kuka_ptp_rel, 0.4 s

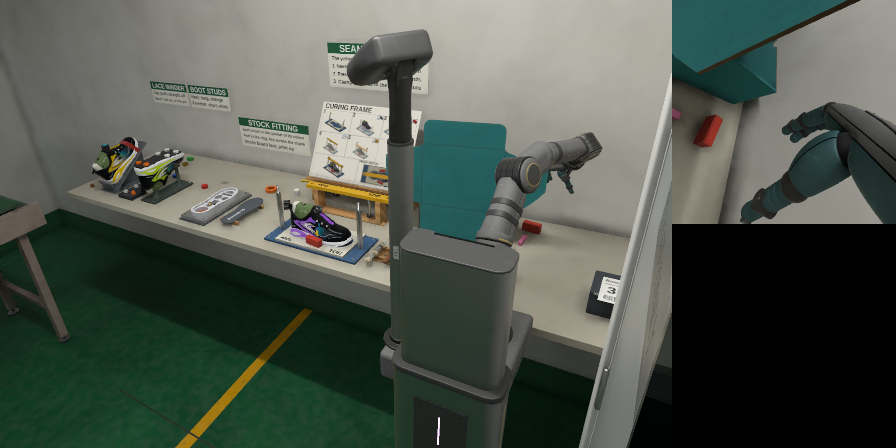R joints -3 41 -30 62 -119 -60 78, 655 -50 212, 34 -16 -93, 53 85 5, 79, tips 13 -6 105, 18 85 105, 3 85 105. Torso joints 501. Base. Camera -924 -249 922, 73 48 -48, 52 -85 -7

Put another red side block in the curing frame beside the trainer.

PTP_REL {A1 6.35, A2 9.52, A3 7.60, A4 -4.24, A5 7.01, A6 -3.24, A7 -21.28}
GRIP(79.0)
